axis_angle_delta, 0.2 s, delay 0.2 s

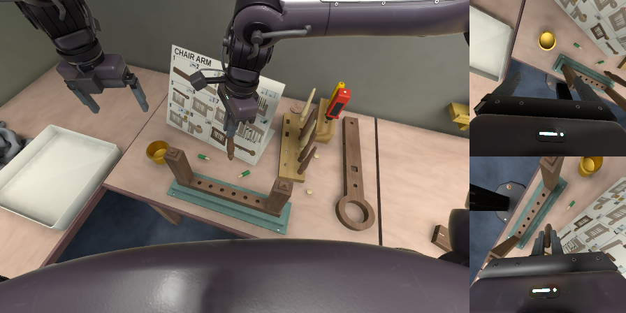R 443 -1 286, -7 19 -98, 94 34 0, 12. L 488 264 333, 0 0 -100, 0 -100 0, 110. Base. Camera 124 -2 684, 51 -2 -86, -4 -100 0

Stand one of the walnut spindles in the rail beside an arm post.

right position: -4.0 8.6 -1.5; rotation: 0.02 0.01 1.00 13.0; gripper: 0.0
left position: 0.0 0.0 0.0
base: 0.0 0.0 0.0
